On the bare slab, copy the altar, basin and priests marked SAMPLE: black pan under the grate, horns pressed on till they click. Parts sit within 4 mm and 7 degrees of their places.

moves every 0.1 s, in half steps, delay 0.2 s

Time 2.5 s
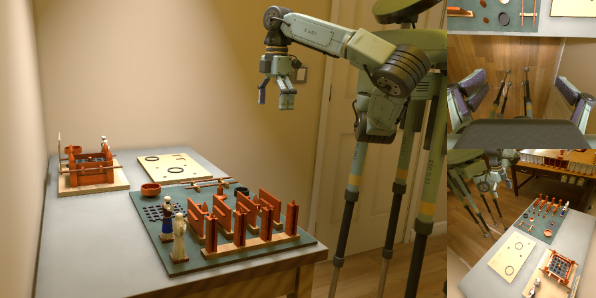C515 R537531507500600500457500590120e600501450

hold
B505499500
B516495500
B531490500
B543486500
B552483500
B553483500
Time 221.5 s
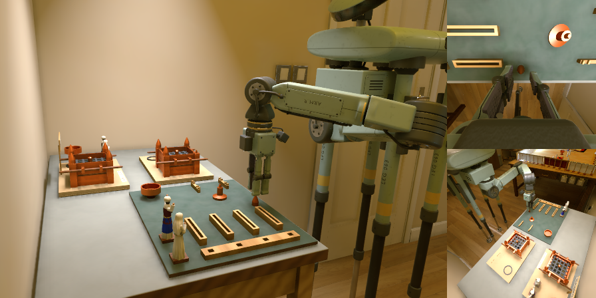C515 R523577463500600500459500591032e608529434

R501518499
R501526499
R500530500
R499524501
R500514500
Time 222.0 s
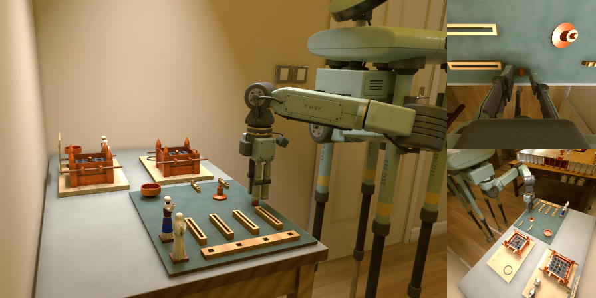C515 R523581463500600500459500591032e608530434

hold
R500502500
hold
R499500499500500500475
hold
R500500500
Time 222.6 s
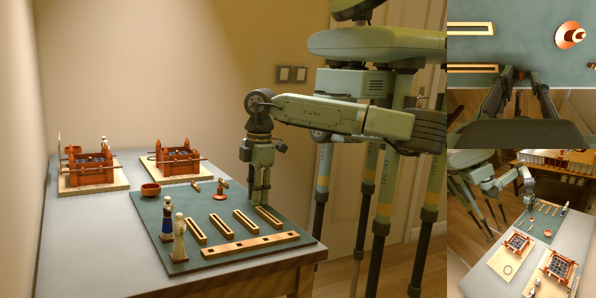C515 R523584463500600500459500591032e608532433

hold
hold
hold
hold
hold
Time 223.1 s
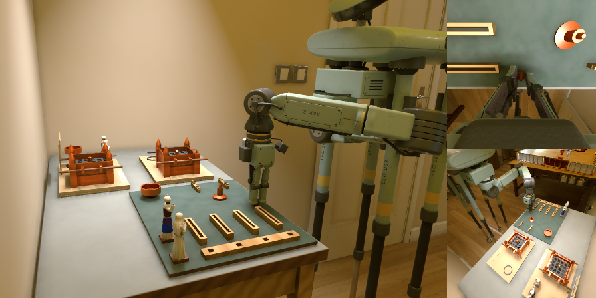C515 R523584463500600500459500591015e608532433

hold
hold
R497488506
R490476512
R476468533
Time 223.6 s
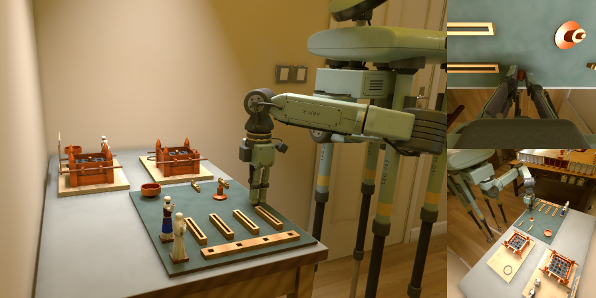C515 R523584463500600500459500591014e608532433

R458464555
R443462577
R436462587
R433466589
R431466591501502501500e390456523
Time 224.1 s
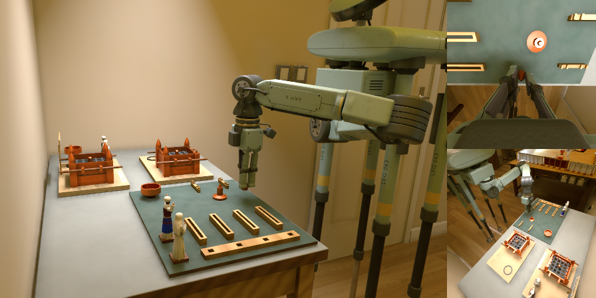C515 R514575474501600500459500591014e593525432

R431468591e394456533
R431468591
R433470589
R433470589e388502544
R437476583e398508546
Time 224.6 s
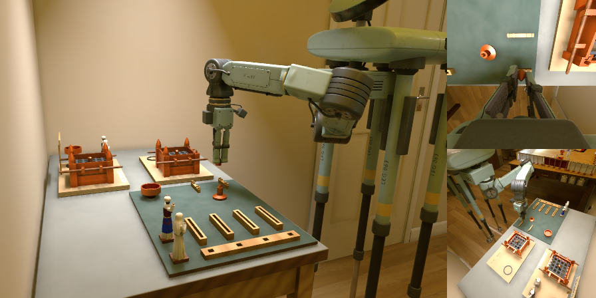C515 R496566498501600500460501592014e563513439

R449484569501502501500e425496545
R463492551e449494536
R476500530
R488502514
hold
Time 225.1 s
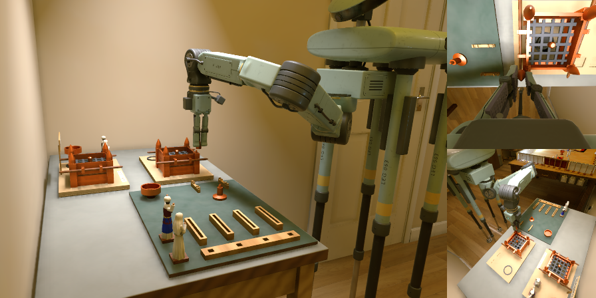C515 R481561519501600500461500592014e539511451

hold
hold
hold
hold
R500506500
R501512499
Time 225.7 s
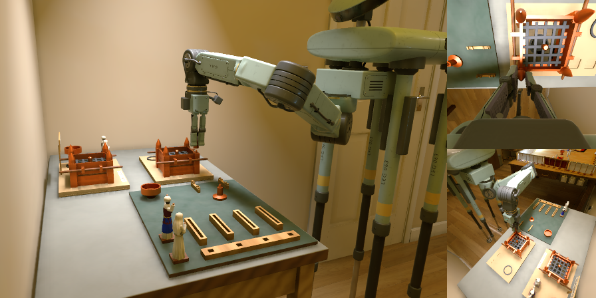C515 R479561520500600500461500592014e538512452

R503514500
R500514500
R500516500
R500518500
R500518500
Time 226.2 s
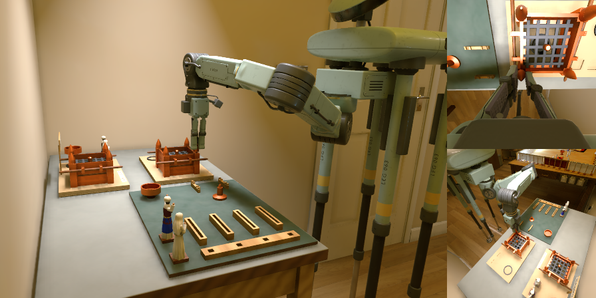C515 R479564520500600500461500592014e538513452

R500522500
R500524500499500499500
R500522500
R499516499
R499508499
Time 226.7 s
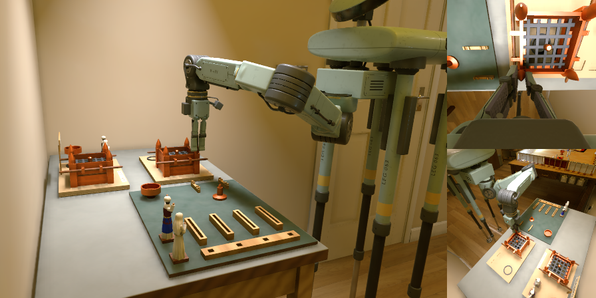C515 R480565521500600500461500592014e537513452

R499502499
R500496500
R500494500
hold
hold
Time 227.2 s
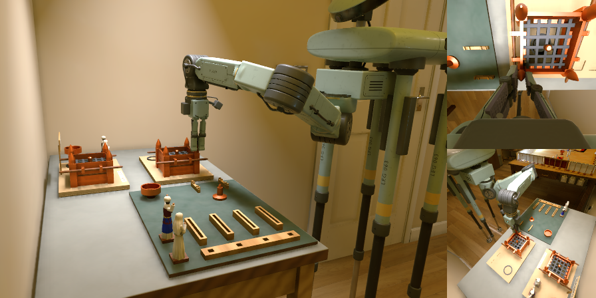C515 R479565520500600500461500592014e537513452

hold
R500504500
R500506500
hold
R500502500500500500512
hold
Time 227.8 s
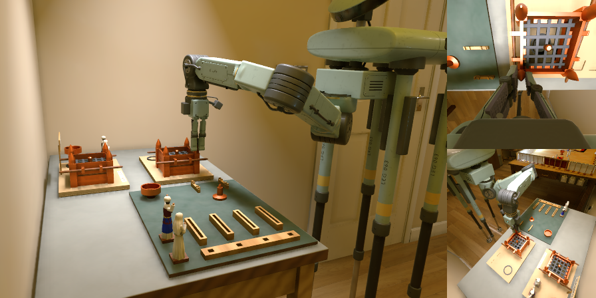C515 R479565520500600500461500592014e537513452

hold
hold
hold
hold
R500498500
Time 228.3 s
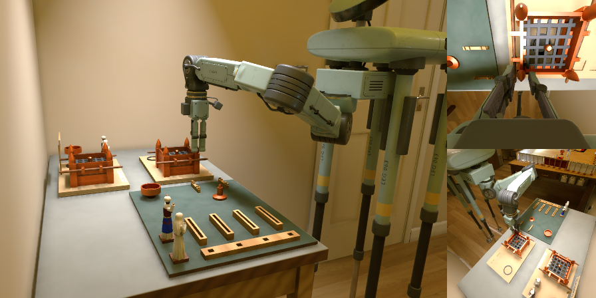C515 R479565520500600500461500592026e537513452

R500484500
R500466500
R502444496
R505436485500500500504
R522468450
R536514412500498500500
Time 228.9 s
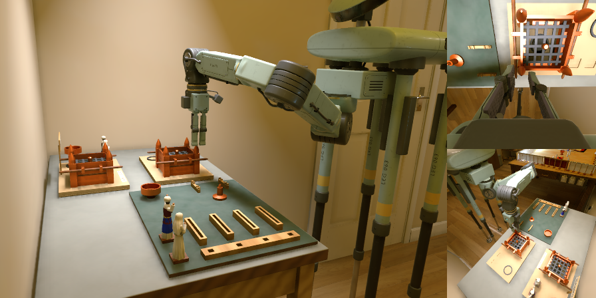C515 R479558520500600500461500592026e538510453

R542540393
R544546391e590540441
R544548394e591538451
R544550394
R539548401499498499500
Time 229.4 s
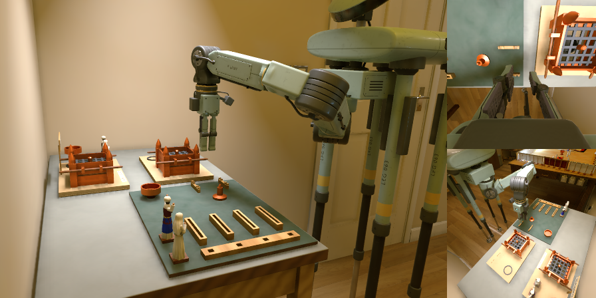C515 R489560498500600500460500592030e556516440

R534542416
R525536442
R514530468
R505516487
R502506496
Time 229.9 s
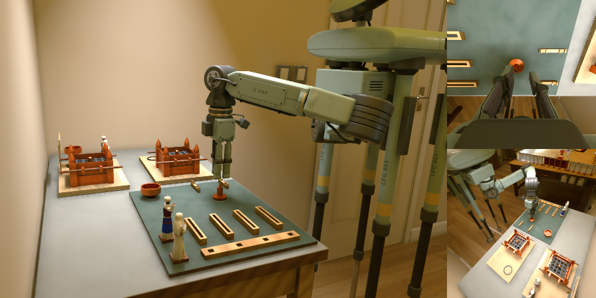C515 R499572475500600500459500591030e577527432

hold
hold
R500510500
R500522500
R500532500
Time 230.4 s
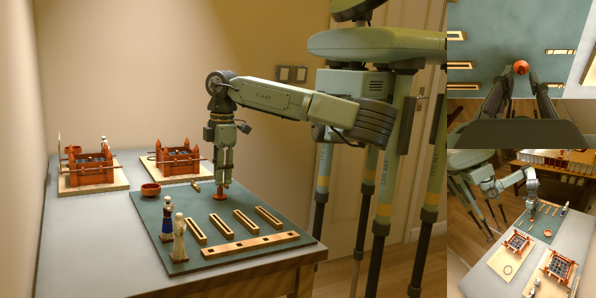C515 R499574473500600500459500591030e578528432

R500536500
R500530500
R500518500
hold
R500502500
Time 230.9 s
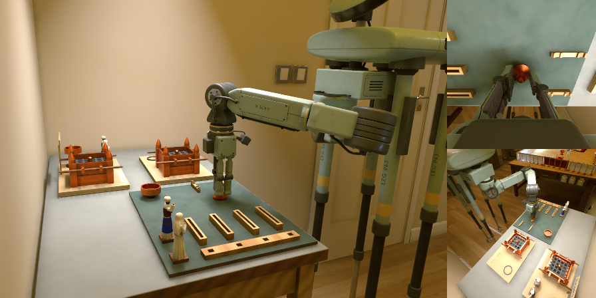C515 R499582473501600500459500591030e578532431

R500500500501500501477
hold
R500500500500500500500
hold
hold
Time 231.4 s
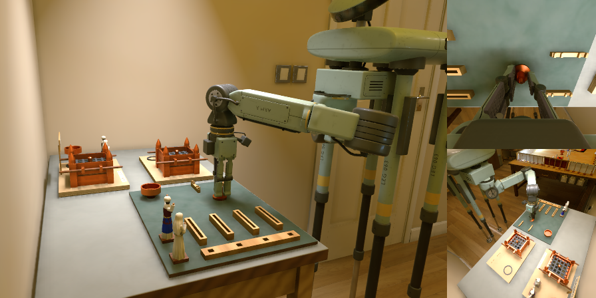C515 R499583473500600500459500591020e579533431

hold
hold
hold
hold
hold
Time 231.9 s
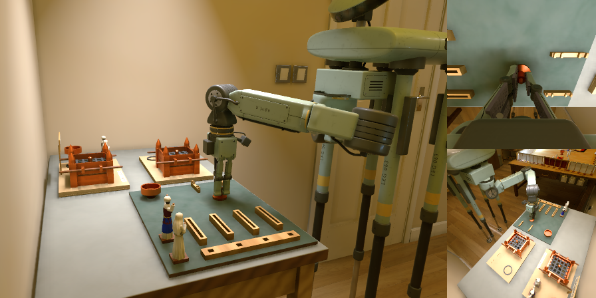C515 R499583473500600500459500591013e579533431

R499484501
R495466507
R484448523
R467436544
R451440570
R437450588
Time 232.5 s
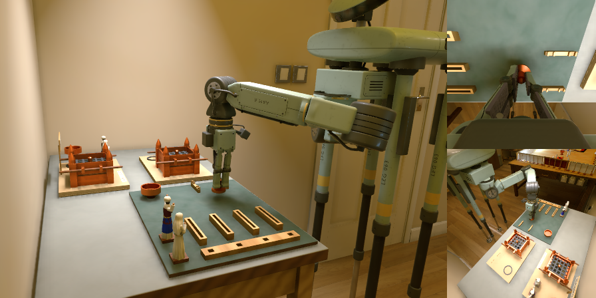C515 R498576475500600500459500591013e576529432

R433462598
R433472598
R431476599
R430478598
R430480598501502501500
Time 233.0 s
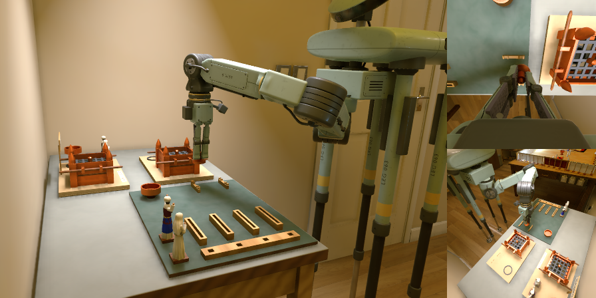C515 R481563498501600500459500591013e550518442

R430480598
R430480598
R430480598
R430484601
R427490601
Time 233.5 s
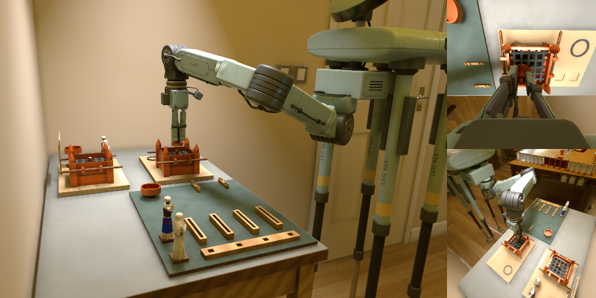C515 R462557525501600500460500592013e525513463

R431508594
R437530585500502503500
R451552565
R464566547
R476576527
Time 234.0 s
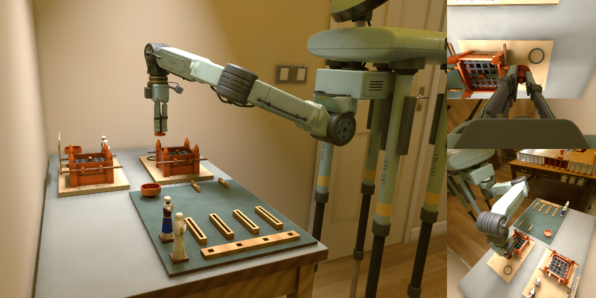C515 R444557551501600500461500592013e507515490

R485580516
R493566507
R497544500
R500522497
R500508500
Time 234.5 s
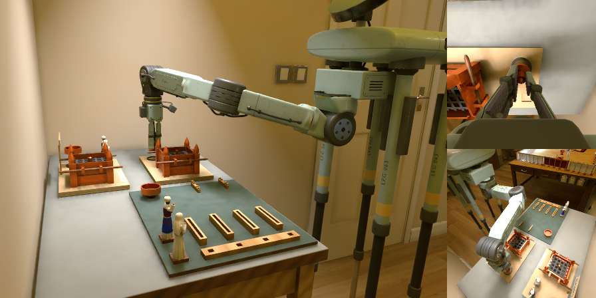C515 R438576559500600500461500592013e502524497

Re501492501
hold
hold
R501506499
R501512499
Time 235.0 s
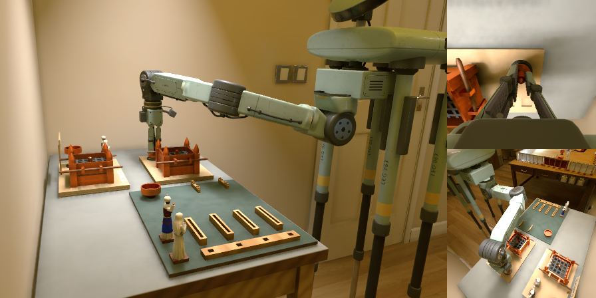C515 R437579559500600500461500592013e502524496

R500512500
R500510500
R500506500
hold
hold
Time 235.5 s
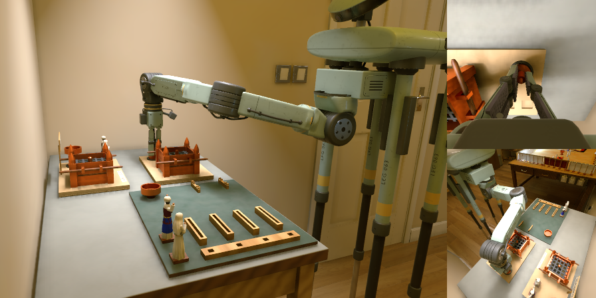C515 R438581559500600500461500592013e502525496

R500500500500500500513
hold
hold
hold
hold
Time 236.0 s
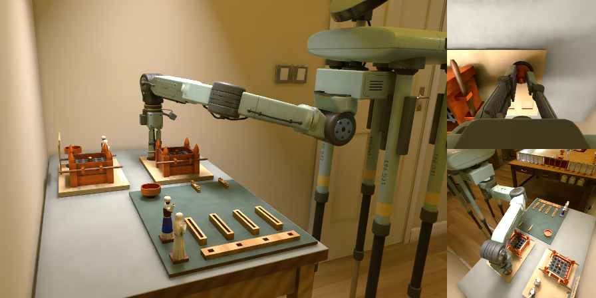C515 R438581559500600500461500592023e502525496

hold
R500492500
R500476500
R500450500
R500422494
R504408475500500500540
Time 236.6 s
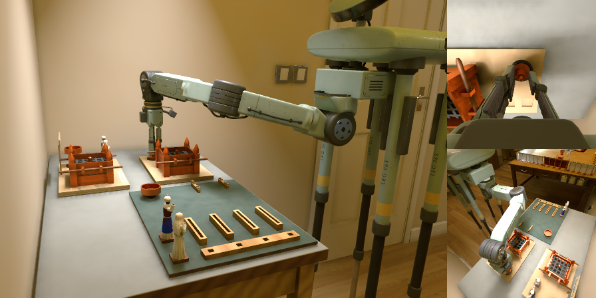C515 R438578559500600500461500592026e502524496

R509404445500498500540
R513428417499500499540
R517464392499500499537
R519496376
R519516373
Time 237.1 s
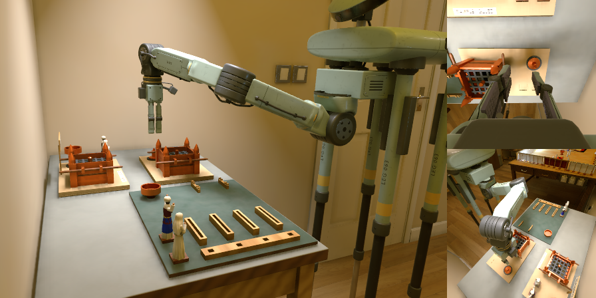C515 R440556545500600500461500592045e507514491

R519526373
R519528376
R519530379500498500500
R519530376
R520532375
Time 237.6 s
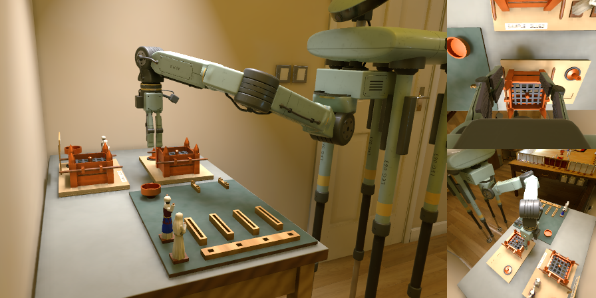C515 R446561511500600500460500592070e520516467

R519534379
R517538386
R515540402
R511538430
R507536458
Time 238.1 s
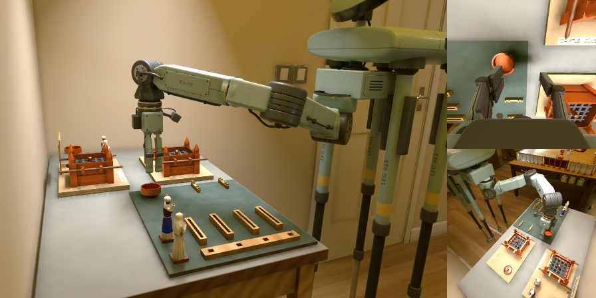C515 R451570479500600500460499591070e534522450

R504526480
hold
hold
hold
R500500500
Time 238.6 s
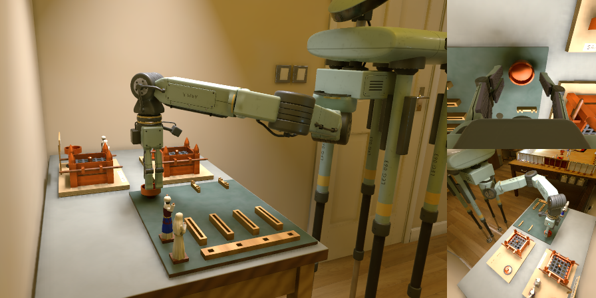C515 R452577471500600500460500591070e539526446

R500502500
R500516500
R500528500
R500530500
R500522500
R500512500
